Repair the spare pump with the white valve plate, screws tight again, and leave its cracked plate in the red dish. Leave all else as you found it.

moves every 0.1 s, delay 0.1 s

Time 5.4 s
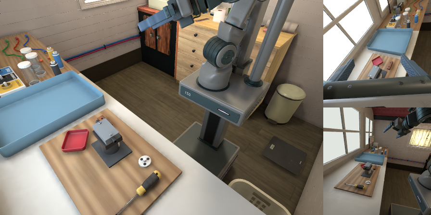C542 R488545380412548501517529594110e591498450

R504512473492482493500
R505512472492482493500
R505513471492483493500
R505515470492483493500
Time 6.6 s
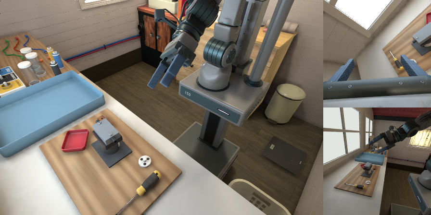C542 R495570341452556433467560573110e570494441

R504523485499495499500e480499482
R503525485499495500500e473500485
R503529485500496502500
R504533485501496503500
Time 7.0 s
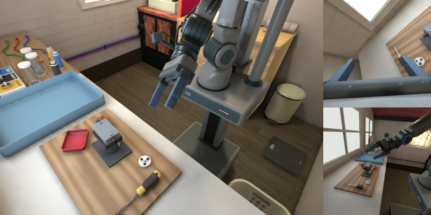C542 R497580335457555428463561570110e559494434

R503537486502496504500
R503545487504496507500e453511471
R503553490507496510500e456515461
R503554494509496514500e467518453
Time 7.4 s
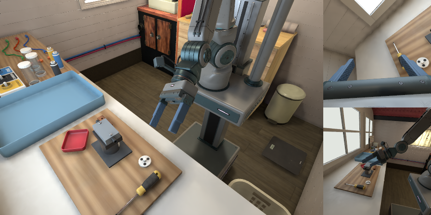C542 R498597329457555428454555570110e541498422

R500549498509497516500e480519450
R500540501509497518500e495518451
R500533503509497518460e510517452
R499525505509496518460e524515454
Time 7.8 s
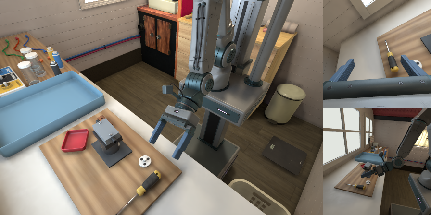C542 R499616329448553433440534573109e537506403

R499519505508496518460e533515455
R498514505507497517482e535516459
R498512505506497515500e533517464
R498508504505498512500e526514474
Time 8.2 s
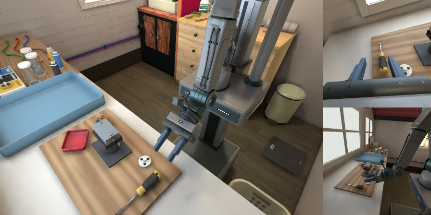C542 R498623331439546435431510572052e550512386

R499505502503499508500e518510483
R499502501502500504500e509505492
hold
R500500500500500500500
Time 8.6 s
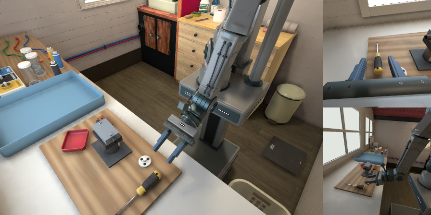C542 R497625331436542436429500571052e555515382

hold
R500502499
R497507497e504508490
R493515493e507517480
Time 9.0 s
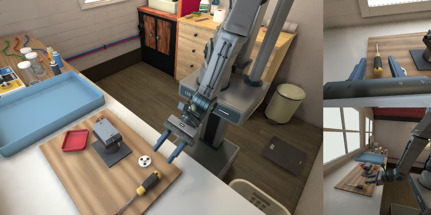C542 R497626331436542436429500571052e555516380

R488525487e510529469
R485532483e511537463
R486532484e514540464
R488528487e516538469
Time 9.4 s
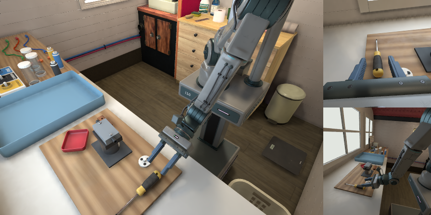C542 R492637325436542436429500571052e560530367

R491524491e516534475
R493521493e512529481
R495518495e506523486
R496514496
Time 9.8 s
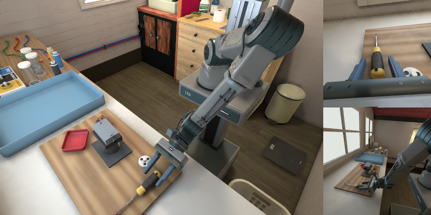C542 R489646321436542436429500571052e565542358

R497508498
hold
hold
R500500500500500500460
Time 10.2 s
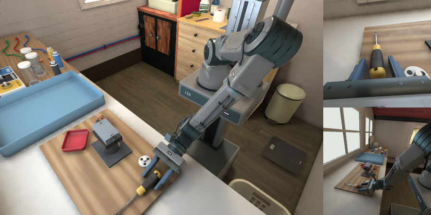C542 R488648321436542436429500571052e564544357

R500501500500500500460
R500501499500500500460
R500501499500500500490
R500501499500500500490
R500501499500500500490
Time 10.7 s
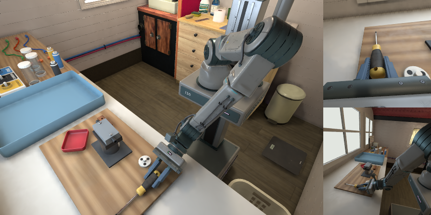C542 R488648321436542436429500571030e564545357

hold
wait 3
R500493500501500498500
R500484500503502496500e508479512
R499469502505504493500e515463523
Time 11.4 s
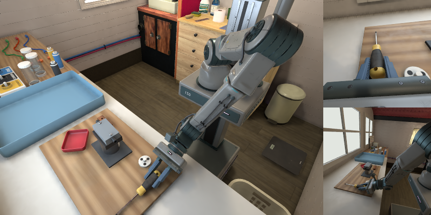C542 R488646321436545437430500571030e565541359

R501458502507506491500e519454533
R499450504509507490500e515447543
R497448506509508488500e510450547
R494452510509509487500e500456547
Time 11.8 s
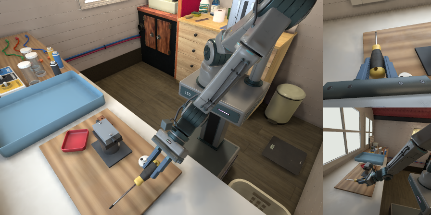C542 R488627322439560449437501578030e571521375

R491456514508509486500e490462545
R488462516508509485500
R485466518507510484500
R486469519507510484500
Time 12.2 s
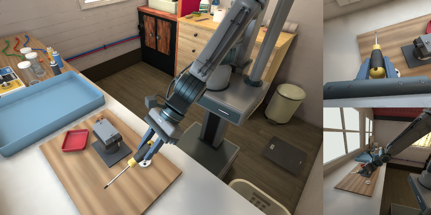C542 R483611328447577465449504586030e564507392

R486470520506510484500
R486470520506510484500
R486470520506510484500
R486470519506509484500e486498507
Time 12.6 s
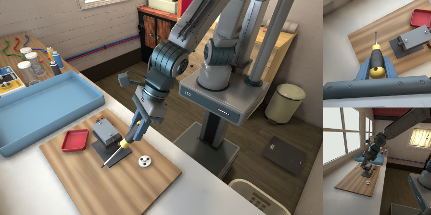C542 R477599336462590478463507593030e555502402

R487470519507509485500
R487470519507509485500
R487470519506510484500
R487470520506510484500
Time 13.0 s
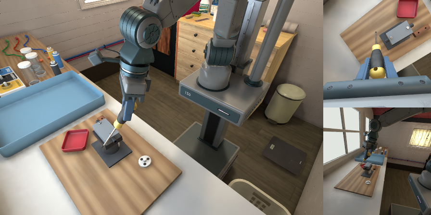C542 R472587344481598491477505597030e549503402

R487472519506509485500
R490483515505507487500
R492496511504506490500
R496508506
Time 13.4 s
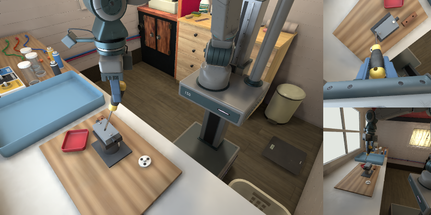C542 R467579350498600499488501599030e542507398

R499513502501501498500
R501510501
R500505500
hold
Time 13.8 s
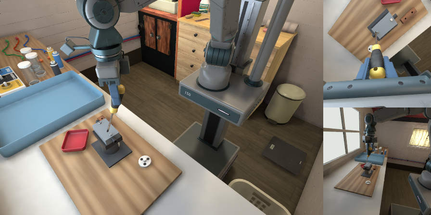C542 R467583351500600500489500599030e541508397

hold
R502503503
R505508505
R505510505
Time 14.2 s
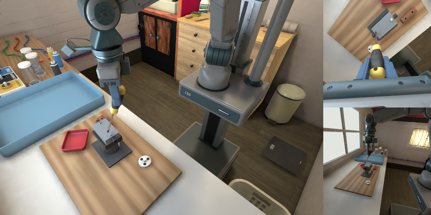C542 R468585352500600500489500599030e541507398

R503509502
R501508501
R500507500
R500504500
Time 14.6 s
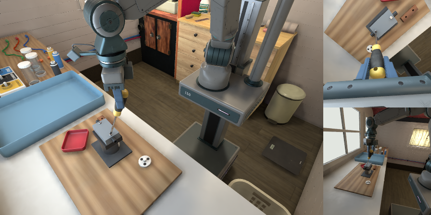C542 R469588352500600500489500599030e541507398

hold
R500503500
hold
R500503500500500499509
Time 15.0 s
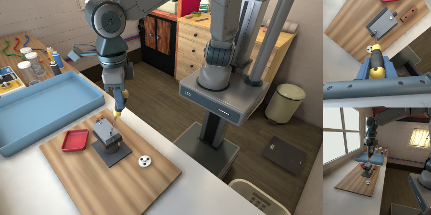C542 R469588352499600500489500599030e542507398

R498501500
R496500500
R492499500
R488498499
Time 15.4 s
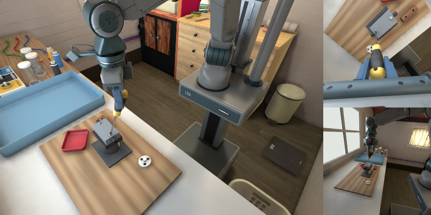C542 R468587352501600500489500599031e540508397

R484497498e494507491
R481497498
R482498497
R482499497500500501500
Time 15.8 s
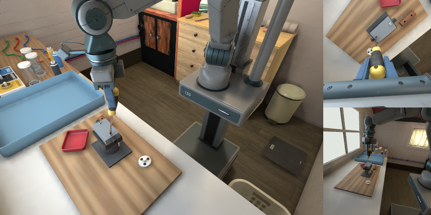C542 R461586352501600500489500599031e537511394

R484500498
R487501498
R490501499
R492502500
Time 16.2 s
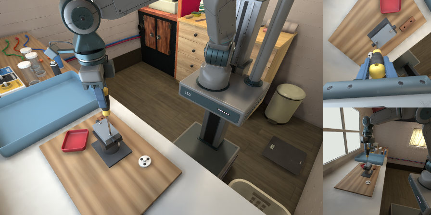C542 R456585351500600500489500599030e533513392

hold
hold
hold
R500501500500500500490
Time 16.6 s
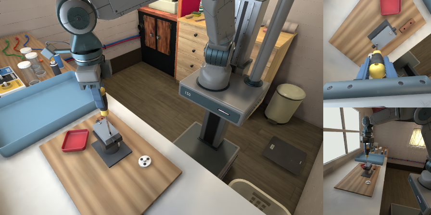C542 R455585351500600500489500599030e532513392

R500499500
R500496500
R500494500500503500500
R500495500500514500500
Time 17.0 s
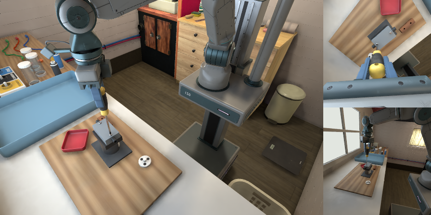C542 R455584351500600500490500600029e533513392

R500497500500528500500
R500499500500542500500e505504490
R500500499500551499500
R500501499500556499500
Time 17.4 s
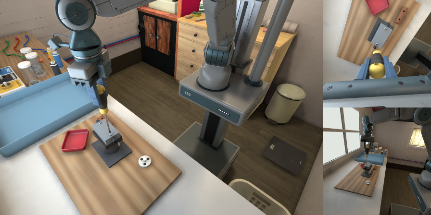C542 R455584350500600500542500591029e534515389

R499500500500558500500e506508486
R499500500500558500500
R500500499500558500500
R499500500500558499500e505509486
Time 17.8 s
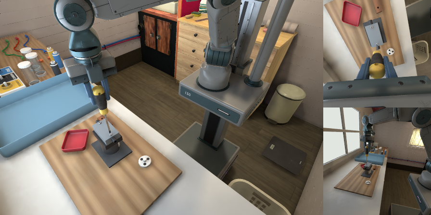C542 R455584350500600500595500532029e537518384

R499500500500558499500
R499500500500557499500
R500500500500557500500e505512485
R500500501500558500500
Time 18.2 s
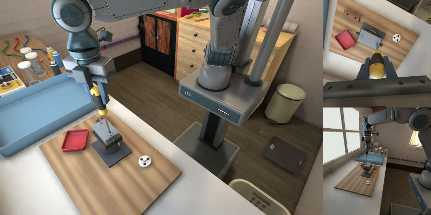C542 R455584350500600500589500454029e539522378

R500500500500558500500
R499500501500558499500e502513486
R499500502500558499500
R500500501500558499500
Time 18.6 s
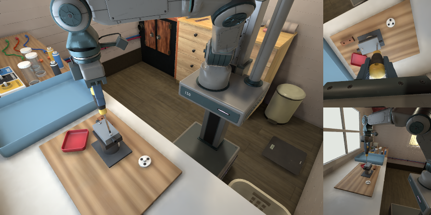C542 R455584351500600500527500404029e540527372

R500500501500558500500e502514487
R500500501500558500500
R500501500500558500500
R500500501500558499500e501515489
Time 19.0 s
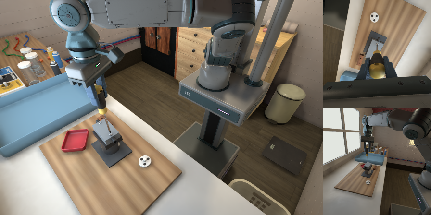C542 R455584351500600500449500414029e541532368

R500499502500558499500
R501500500500557500500e500515489
R501500500500557500500
R501500501500558500500e500516490
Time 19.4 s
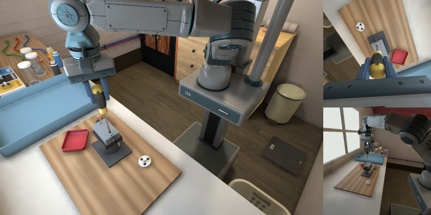C542 R455584351500600500403500478029e541538363

R500500501500558499500
R501500500500558499500
R501500499500556500500e500502498
R501500500501549500500
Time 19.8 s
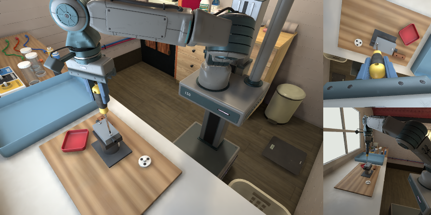C542 R455584351500600500416500555029e541543361

R500500500500539500500
R500500500500523500500
hold
hold
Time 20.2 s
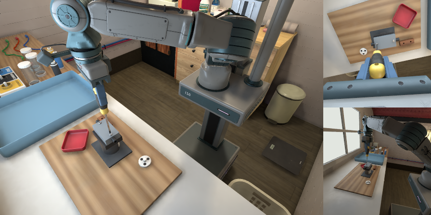C542 R455584351500600500442500581029e541543360

hold
R500501500
R500502500
R500504499
R500505500500498500500
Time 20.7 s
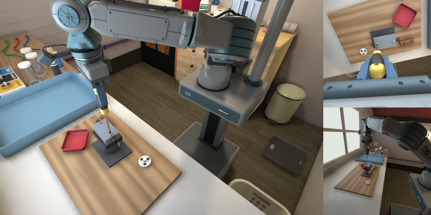C542 R455584351500600500442500581029e541544360

R500503500500487500500
R500501500500472500500e500496502
R499501500500457500500
R499501500500447500500
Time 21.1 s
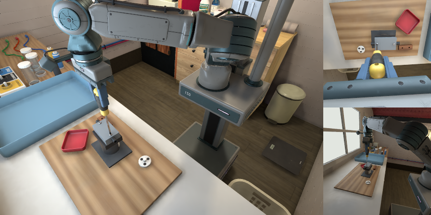C542 R455585351500600500417499556029e542542361

R499501501500441500500e500486509
R499501501500440500500
R499501500500441500500e499486509
R499501500500441500500
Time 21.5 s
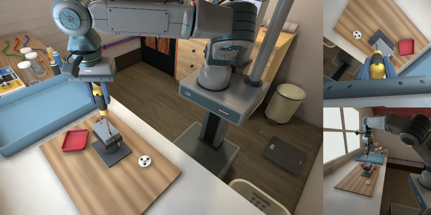C542 R455585351499600500403500478029e542536365

R499501500500441500500e498486511
R500501500500441500500
R500501500500441500500e497487511
R500501500500440499500
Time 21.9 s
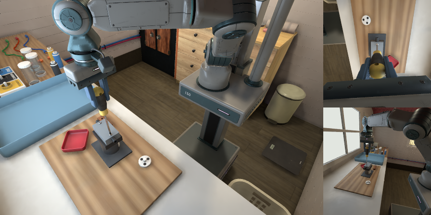C542 R455585351499600500451500413029e541530370

R499501500500440499500
R500502500500441499500e495487513
R500502500500441500500
R500502499500441500500e496489512
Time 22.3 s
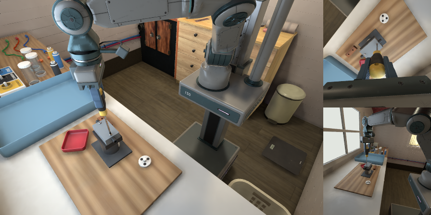C542 R455585350500600500531500405029e540524375

R500502500500440500500
R500502500500441500500
R500502500500441500500e494491513
R500502500500441500500
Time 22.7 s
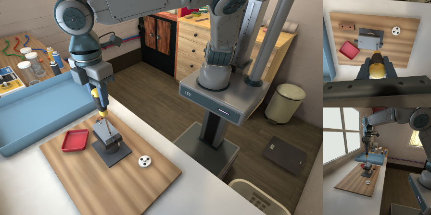C542 R455585350500600500591500459029e537519381

R500502500500441500500
R500502500500441500500e494492513
R500502500500440500500
R500502500500440500500
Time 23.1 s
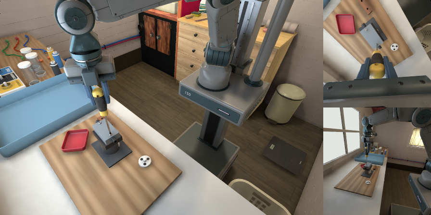C542 R455585350500600500591500540029e535516386

R500502501500441500500e494494512
R500502501500441500500
R500502501500441501500
R500502501500442500500
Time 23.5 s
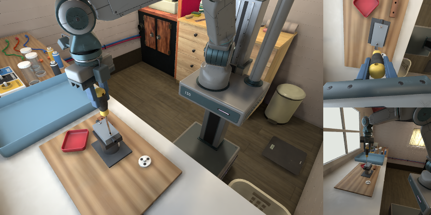C542 R455585350500600500531500595029e532513392

R499502501500450500500e495497509
R499502501500461500500
R500502500500478500500
R500502500500491500500
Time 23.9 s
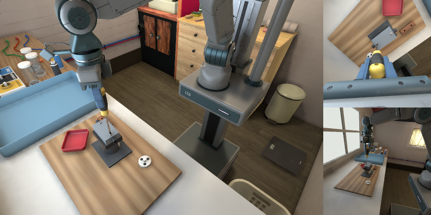C542 R455585351500600500476500597029e530512395

hold
hold
R500500501
R499498501
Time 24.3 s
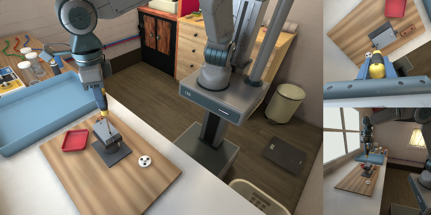C542 R455585351500600500474500597029e530512395

R499495501
R500492500500503500500
R500494500500515500500
R500497500500529500500
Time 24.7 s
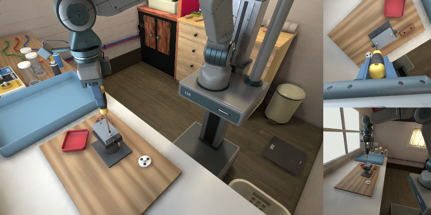C542 R455583351500600500482500598029e531512395

R500500500500544500500e506504490
R500500499500553500500
R500500499500558500500
R500500499500559499500e506505487
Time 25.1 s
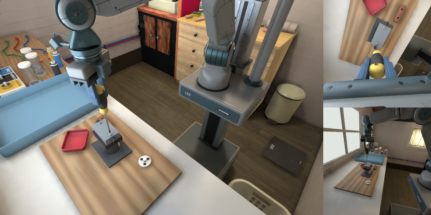C542 R455583350500600500549500587029e533514391

R500500500500559499500
R499500499500559500500
R499500500500560500500e506509486
R499500501500560500500
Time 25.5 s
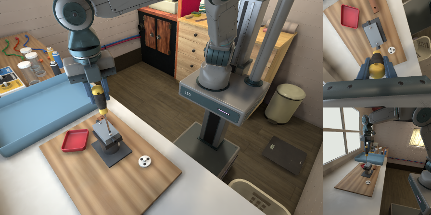C542 R455583350500600500597500522029e535516386

R500500500500560499500
R500499500500559499500e505510486
R500499501500559499500
R499500501500560500500
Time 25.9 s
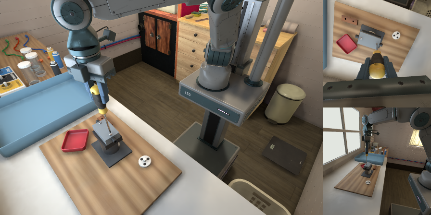C542 R455583350500600500582500443029e538520380

R499500501501560500500e505512485
R499500501500560500500
R500500500500559499500e504514485
R501500501500559499500
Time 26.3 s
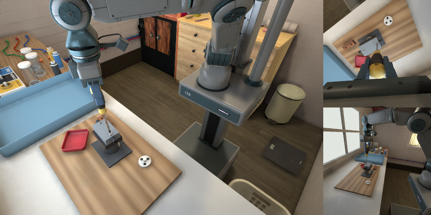C542 R455583350500600500512500401029e540525374

R500500501500559500500
R500500501500560500500e503514486
R501499501500560500500
R500500500500560499500
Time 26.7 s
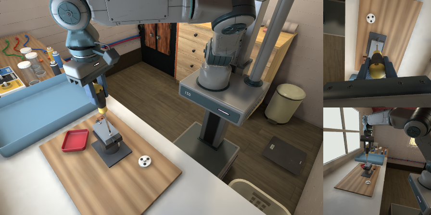C542 R455583351500600500434500425029e541531369

R500500500500560499500e500516488
R500500501500560500500
R501500500501559500500
R501499500501559500500e500515490
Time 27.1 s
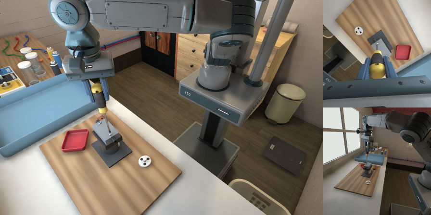C542 R455583351500600500400500498029e541536365

R500499500500559500500
R500500500500560500500e499517490
R501500500500560500500
R500501500500558500500
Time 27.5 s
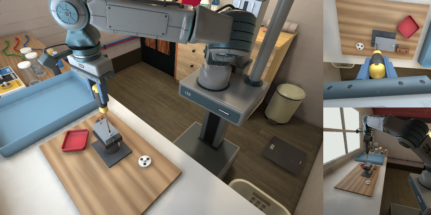C542 R455583351500600500432500573029e541543361

R500500500500550500500e498512494
R500500500500540499500
R500500500500523499500
R500500500500509500500
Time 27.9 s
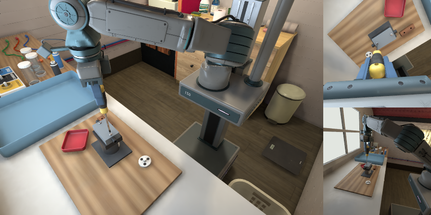C542 R455583350500600500481500598029e540546359

hold
hold
R499503500
R499505501
